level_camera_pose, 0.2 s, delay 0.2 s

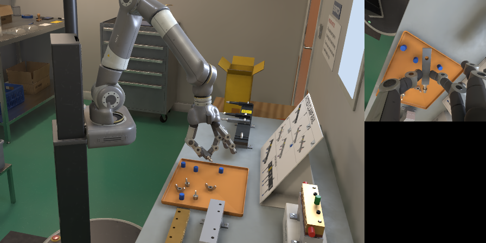R 115 640 1282, 11 99 -7, 95 -9 28, 13, tips 0 -18 175, 30 95 177, 0 19 177, -30 97 175. Base. Camera 730, 2 38 92, 100 -5 0
R529660570511599493595491528013t500500500i500500500m500500500r500500500 B500500500

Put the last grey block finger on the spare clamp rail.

R532658575516598491599484501000t500522489m500463481r500497501
